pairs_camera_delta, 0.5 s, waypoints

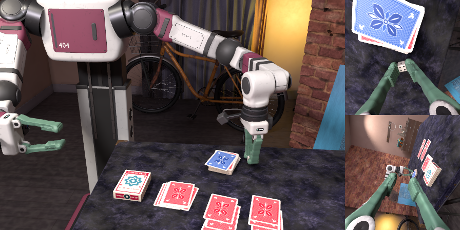R -259 47 720, 100 3 -6, 0 90 43, 26. L 218 114 892, 4 91 41, -12 -40 91, 15. Camera 481, 0 -92 -40

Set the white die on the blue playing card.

R: position x=+0 y=+0 z=+0 | L: position x=-57 y=-38 z=-26 rotation rx=+0.3 ry=+7.6 rz=+3.2 grip=-5
